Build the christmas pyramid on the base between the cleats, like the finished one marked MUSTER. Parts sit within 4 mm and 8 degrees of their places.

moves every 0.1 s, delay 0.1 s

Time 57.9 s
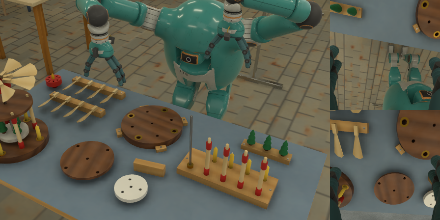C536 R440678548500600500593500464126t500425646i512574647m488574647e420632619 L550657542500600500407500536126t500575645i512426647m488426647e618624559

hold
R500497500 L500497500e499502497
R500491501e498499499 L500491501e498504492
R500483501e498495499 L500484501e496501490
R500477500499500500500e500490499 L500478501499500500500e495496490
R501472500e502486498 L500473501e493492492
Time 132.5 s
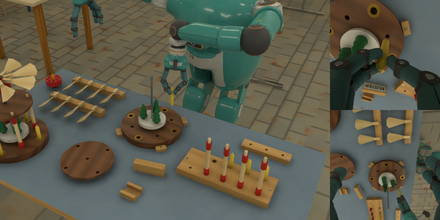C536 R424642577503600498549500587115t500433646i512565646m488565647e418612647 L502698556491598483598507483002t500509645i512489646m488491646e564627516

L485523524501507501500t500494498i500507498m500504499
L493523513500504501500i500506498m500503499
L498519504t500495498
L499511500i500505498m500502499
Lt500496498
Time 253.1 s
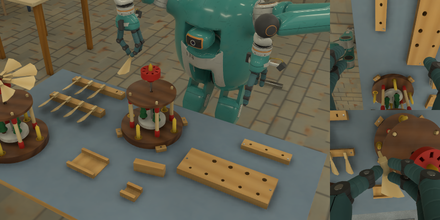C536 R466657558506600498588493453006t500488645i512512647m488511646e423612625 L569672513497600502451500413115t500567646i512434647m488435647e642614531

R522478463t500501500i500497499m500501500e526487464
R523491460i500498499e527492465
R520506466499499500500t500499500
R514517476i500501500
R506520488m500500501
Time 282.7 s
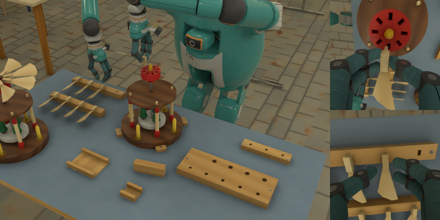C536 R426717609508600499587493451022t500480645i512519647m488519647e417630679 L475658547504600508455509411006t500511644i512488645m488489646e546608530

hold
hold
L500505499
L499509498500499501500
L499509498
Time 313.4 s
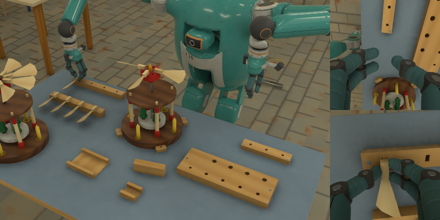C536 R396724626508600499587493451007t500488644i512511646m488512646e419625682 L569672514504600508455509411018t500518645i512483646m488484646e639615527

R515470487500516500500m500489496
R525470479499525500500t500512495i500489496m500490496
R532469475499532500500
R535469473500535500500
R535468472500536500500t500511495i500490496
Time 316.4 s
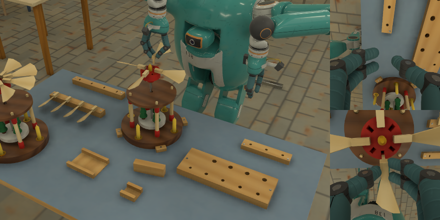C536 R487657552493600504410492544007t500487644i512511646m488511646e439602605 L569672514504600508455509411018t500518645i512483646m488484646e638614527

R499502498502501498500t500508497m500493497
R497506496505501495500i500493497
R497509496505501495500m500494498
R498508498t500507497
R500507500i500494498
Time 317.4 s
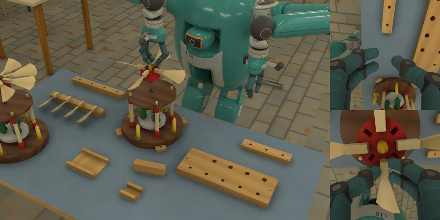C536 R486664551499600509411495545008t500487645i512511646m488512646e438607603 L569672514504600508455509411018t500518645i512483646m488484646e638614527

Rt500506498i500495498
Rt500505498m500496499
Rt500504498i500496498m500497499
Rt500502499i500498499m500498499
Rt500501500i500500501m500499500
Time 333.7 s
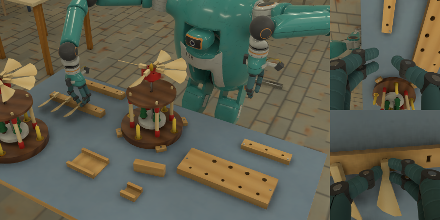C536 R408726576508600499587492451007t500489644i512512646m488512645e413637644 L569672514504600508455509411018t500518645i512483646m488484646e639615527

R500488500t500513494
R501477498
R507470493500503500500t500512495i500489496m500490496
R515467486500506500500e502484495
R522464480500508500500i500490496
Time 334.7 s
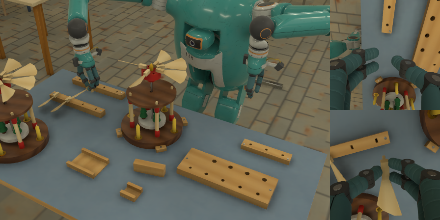C536 R424695561507600497575493434007t500488644i512512646m488513646e415626638 L569672514504600508455509411018t500518645i512483646m488484646e638615527

R526462475500510500500t500509496i500492497
R527461475500510500500m500493497
R527462476500510500500t500508497
R527461476500510500500i500493497
R527462476500510500500m500494498
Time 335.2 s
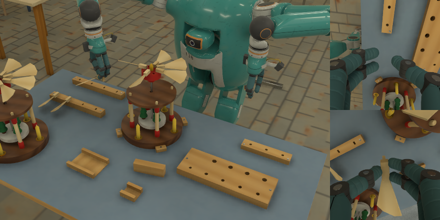C536 R438673548505600496560493421007t500488644i512512646m488513646e421617625 L569672514504600508455509411018t500518645i512483646m488484646e638615527

R529463478500510500500
R535465483499510500500e519479480
R540469490499510500500t500507497i500494498e519478483
R545475498500511500500e517480488
R546482505500510500500
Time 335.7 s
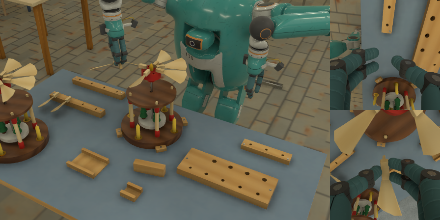C536 R458654539504600494544493410008t500488645i512512646m488513646e431606613 L569672514504600508455509411018t500518645i512483646m488484646e638615527

R540495507500508500500m500495498
R530509506500506500500
R517514503500504500500
R506515501
R501510500
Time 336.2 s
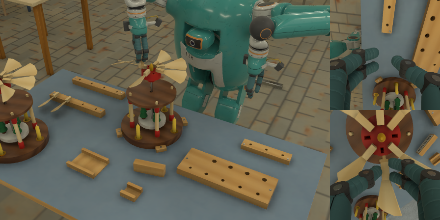C536 R474655541502600494532494406008t500488645i512512646m488513646e435602610 L569672514504600508455509411018t500518645i512483646m488484646e638615527

hold
hold
R502504502501500501500
R505509503501501502500
R504509502
R501507501
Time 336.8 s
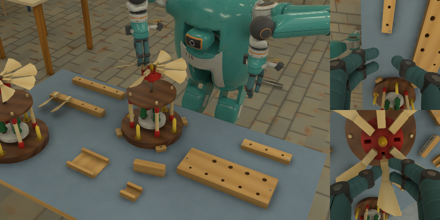C536 R475659542501600495532495405008t500488645i512512646m488513646e435604609 L569672514504600508455509411018t500518645i512483646m488484646e639615527

R500507500
R500507500
R500504500
hold
hold
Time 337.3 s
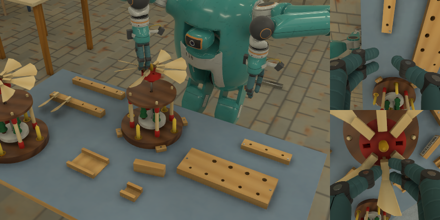C536 R475662542501600495532495405008t500488645i512512646m488513646e435605608 L569672514504600508455509411018t500518645i512483646m488484646e639615527

Rt500506497i500495498
Rt500503499i500498499m500498499
Rt500499500i500501500m500501500
Rt500498500i500502500m500502500
Rt500497500i500502500m500503500
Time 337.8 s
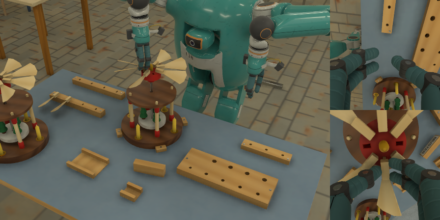C536 R475662542501600495532495405009t500487645i512513646m488514646e435605608 L569672514504600508455509411018t500518645i512483646m488484646e639615527

Ri500502500m500502500
Rt500499500m500501500
R500495502
R499489504m500499500
R498492508t500499500i500501500m500500501
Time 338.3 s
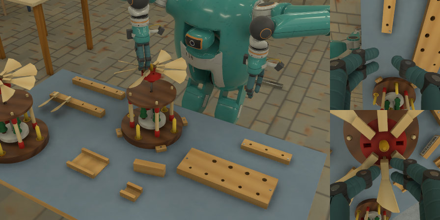C536 R475662543501600495532495405014t500484645i512515646m488516646e434605609 L569672514504600508455509411018t500518645i512483646m488484646e639615527

R497500510t500498500m500501500
R497507508501500500500i500501500m500501500
R498510503t500498501i500501500m500501500e499500501
R500498500
R500480500t500497500i500503500m500503500
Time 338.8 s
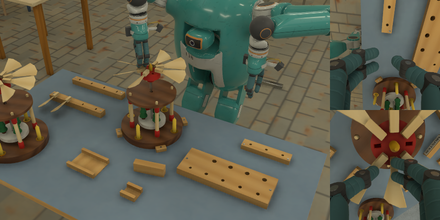C536 R474662546501600495532495405017t500483645i512516646m488516646e433604612 L569672514504600508455509411018t500518645i512483646m488484646e639615527

R489471506500498500500t500498500
R474471513500495500500i500502500
R462476518500492499500
R456484520500490499500e484500532
R455498520500490500500
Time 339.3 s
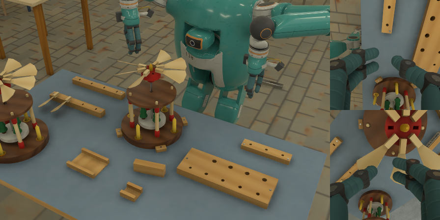C536 R464649551501600495538495408022t500480645i512519647m488519646e430601620 L569672514504600508455509411018t500518645i512483646m488484646e639615527

R457511520500490500500
R460525519500490500500
R463533517500490500500
R466535516500490500500
R467536516500491500500
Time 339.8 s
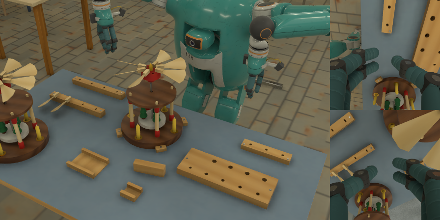C536 R441657562503600496555494417022t500480645i512519647m488519646e420608636 L569672514504600508455509411018t500518645i512483646m488484646e639615527

R466536515500491500500e492513520
R466537515501491500500
R466537516500491500500
R466537516500491500500
R465536516500491500500
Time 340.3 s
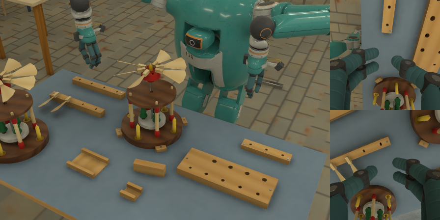C536 R423677570505600497569494428022t500480645i512519647m488519646e416617647 L569672514504600508455509411018t500518645i512483646m488484646e639615527

R466536516500491500500
R466536516500491500500
R466536516500491500500
R467536515500491500500e498510503
R468535515500491500500
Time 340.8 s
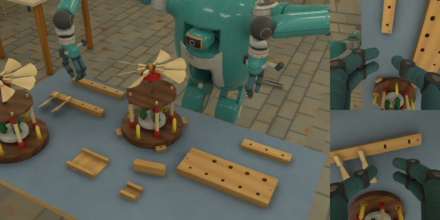C536 R404697579507600498581493441022t500480645i512519647m488519646e414625653 L569672514504600508455509411018t500518645i512483646m488484646e639615527

R475534511500493501500
R484532508500495501500
R492528504
R497521501
R500512500
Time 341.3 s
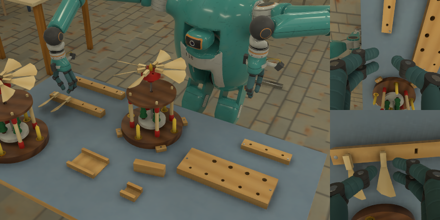C536 R392715584507600499587494451022t500480645i512519647m488519646e413632651 L569672514504600508455509411018t500518645i512483646m488484646e639615527

R500505500
hold
hold
R500508500500500499500
R500517500500499499500
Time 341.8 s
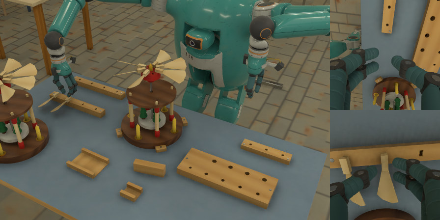C536 R392719584507600499587494451022t500480645i512519647m488519646e413633651 L569672514504600508455509411018t500518645i512483646m488484646e639615527

R500518500500499499500
R500513500
R500507500
hold
hold
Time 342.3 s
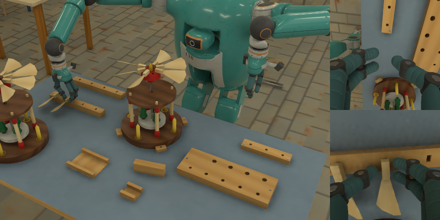C536 R392726584508600499587492451022t500480645i512519647m488519646e412637649 L569672514504600508455509411018t500518645i512483646m488484646e638615527

Rt500503500i500496500m500497500
Rt500504500i500495500m500496500
Rt500504500m500496500
Rt500504500i500496500m500496500
Rt500502499i500498499m500499499
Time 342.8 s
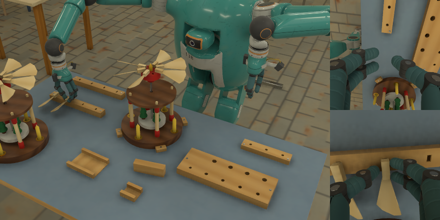C536 R392726584508600499587493451014t500484645i512515647m488516646e412637649 L569672514504600508455509411018t500518645i512483646m488484646e638615527

Rt500510496i500492497m500493497
Rt500517492i500486494m500487495
R500500500t500520490i500483493m500485494
Rm500485494
Rt500517491
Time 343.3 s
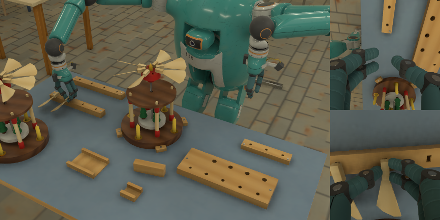C536 R392726584508600499587492451006t500489644i512512646m488512645e412637649 L569672514504600508455509411018t500518645i512483646m488484646e639615527

Rt500516492i500485494m500487495
Ri500486494
hold
R500498500t500515493m500488495
R500488500t500514494i500487495
R502477499500502500500m500489496e501486505
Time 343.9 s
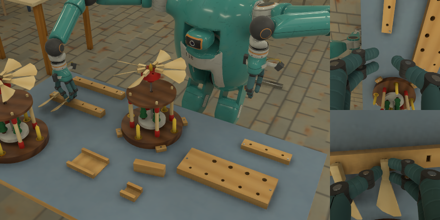C536 R392726584508600499587492451007t500488644i512512646m488512645e412637649 L569672514504600508455509411018t500518645i512483646m488484646e639615527

R511471498500509500500e502480508
R523469497500516500500t500514494i500488495e502481512
R533467496500522500500t500513494i500489495m500490496
R539466495500527500500t500512495i500489496
R540464494499529500500t500511495i500490496m500491497
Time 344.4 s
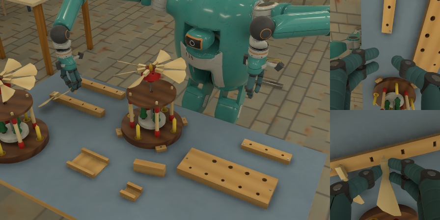C536 R402710583507600497574493433007t500488644i512512646m488512645e413628654 L569672514504600508455509411018t500518645i512483646m488484646e638615527

R541465495500529500500m500492497
R540465495500529500500t500510496i500491496
R540465495500529500500
R540465494500529500500t500509496
R541465494500529500500i500492497m500493497e504484491
